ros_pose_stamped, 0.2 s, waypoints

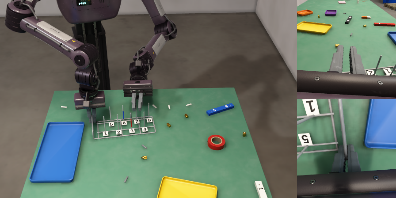R 563 -107 21, -1 0 -100, -17 -99 0, 4. L 647 52 105, 93 -33 -19, -34 -94 -6, 11. Base. Camera 1650 -211 944, -76 23 -61, 30 95 -1
right_pose: {position: {x: 0.5627, y: -0.1072, z: 0.0207}, orientation: {x: 0.996, y: -0.084, z: -0.006, w: 0.001}}
right_gripper: {position: 0.0041}
left_pose: {position: {x: 0.6468, y: 0.0516, z: 0.1045}, orientation: {x: 0.755, y: -0.153, z: 0.632, w: 0.088}}
left_gripper: {position: 0.0111}
base: {forward: 0.0000, left: 0.0000, turn_left: 0.000}

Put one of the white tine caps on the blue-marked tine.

right_pose: {position: {x: 0.5624, y: -0.1082, z: 0.0188}, orientation: {x: 0.996, y: -0.085, z: -0.008, w: 0.004}}
right_gripper: {position: 0.0004}
left_pose: {position: {x: 0.6320, y: 0.1127, z: 0.1146}, orientation: {x: 0.822, y: -0.299, z: 0.485, w: 0.002}}
left_gripper: {position: 0.0201}
base: {forward: -0.0002, left: 0.0002, turn_left: 0.000}
